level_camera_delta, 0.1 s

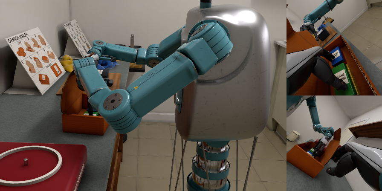R -230 391 1314, -12 78 -61, -14 -62 -77, 30, tips 15 24 124, 21 70 125, 4 70 126. L -184 461 1117, -1 100 2, 11 2 -99, 89, tips 15 7 124, 21 -99 125, 4 -97 125. Base. Camera 1317, 1 33 94, 100 -4 0

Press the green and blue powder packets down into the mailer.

R518502494498504500501t500500500i500499500m500500500 L500506498500500499499t500497501m500499500 B500500500
